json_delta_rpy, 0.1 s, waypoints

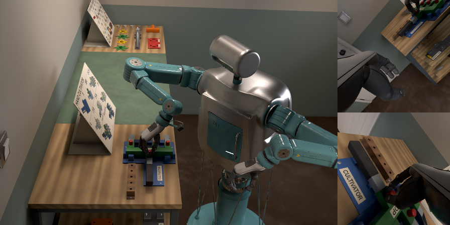R 454 -152 66, -3 -2 -100, 94 -34 -2, 5, tips 15 35 124, 24 54 125, 1 54 124. L 406 304 142, 0 0 -100, -71 70 0, 37, tips 15 -21 125, 23 -73 126, 6 -72 125. Base. Camera 1439 966 1137, -60 -62 -50, -74 68 5

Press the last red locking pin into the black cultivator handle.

{"right": {"position": {"x": 0.9, "y": -2.0, "z": -0.4}, "rotation": {"roll": -0.2, "pitch": -0.1, "yaw": -0.2}, "grip": 0.00, "thumb": {"thumb_x": 0.0, "thumb_y": 3.5, "thumb_z": -1.0}, "index": {"index_x": -0.3, "index_y": -1.3, "index_z": -1.0}, "middle": {"middle_x": 1.1, "middle_y": -1.9, "middle_z": -1.1}}, "left": {"position": {"x": -0.2, "y": -0.1, "z": 0.1}, "rotation": {"roll": -0.1, "pitch": 0.3, "yaw": 0.3}, "grip": 0.38, "thumb": {"thumb_x": -0.1, "thumb_y": 0.5, "thumb_z": -0.9}, "index": {"index_x": 0.0, "index_y": -0.2, "index_z": 0.0}, "middle": {"middle_x": -0.7, "middle_y": 0.3, "middle_z": 0.2}}, "base": {"forward": -0.1, "left": 0.1, "turn_left": 0.0}}
